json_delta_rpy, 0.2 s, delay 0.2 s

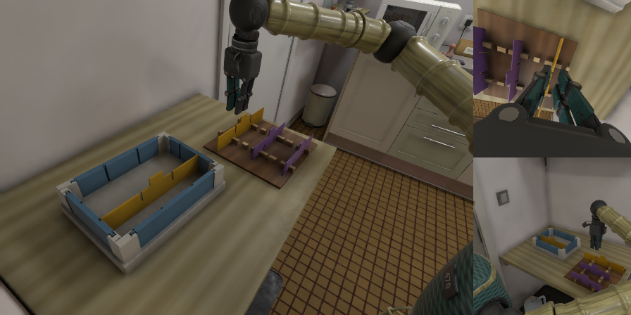R 742 -191 136, 0 0 -100, 100 -6 0, 16. Camera 427 373 471, 36 -69 -63, -84 -53 10

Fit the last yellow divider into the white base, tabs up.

{"arm": {"position": {"x": 0.2, "y": -10.9, "z": -11.4}}}
